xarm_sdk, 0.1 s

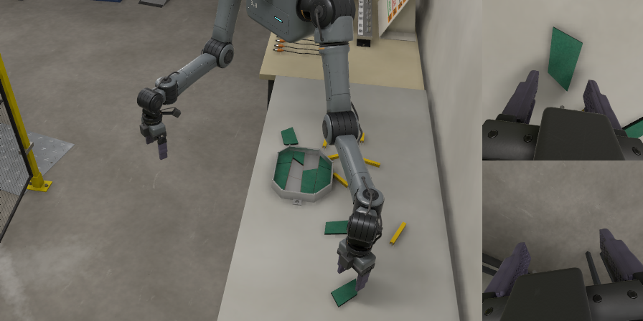R 491 -101 59, 0 0 -100, 0 -100 0, 94. L 309 720 71, 0 0 -100, -1 -100 0, 62. Base. Camera 1084 1291 1301, -43 -62 -66, -82 57 1
right.set_servo_cartesian([491.0, -100.7, 59.3, -180.0, 0.0, 0.0])
right.set_gripper_position(850)
left.set_servo_cartesian([309.3, 719.6, 71.0, -179.8, -0.1, -0.3])
left.set_gripper_position(557)
base.move(0.0, 0.0, 0.0)

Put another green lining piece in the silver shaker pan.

right.set_servo_cartesian([490.8, -100.8, 59.3, -180.0, 0.0, 0.0])
left.set_servo_cartesian([310.3, 719.4, 65.5, -179.8, -0.1, -0.3])
base.move(0.0, 0.2, 0.0)
